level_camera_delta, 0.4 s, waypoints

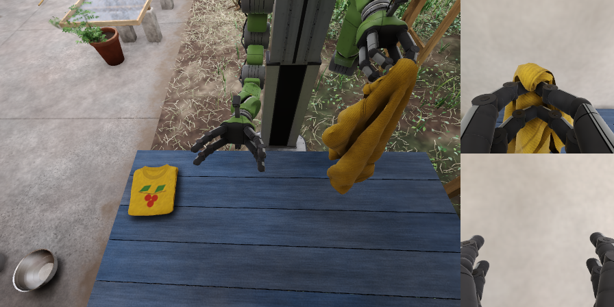R -29 431 274, -19 -33 -92, -98 6 18, 126, tips 18 -74 147, 18 74 147, -18 74 147, -18 -74 147. L 314 331 402, -5 26 -97, -100 0 5, 0, tips 18 2 147, 18 -13 147, -18 -5 147, -18 5 147. Base. Camera 1750, -5 83 55, 100 6 0

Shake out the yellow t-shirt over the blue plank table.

R553431505460507563500t500500500i500500500m500500500r500500500 L500500500500500500500t500473482i500541474m500537474r500463474 B500500500
